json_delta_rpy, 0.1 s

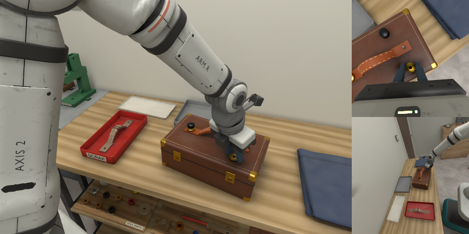R 521 -168 927, 29 -11 -95, -34 -94 0, 27. Camera 58 -292 1355, 68 48 -56, 56 -83 -1

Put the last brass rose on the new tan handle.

{"arm": {"grip": 0.00}}
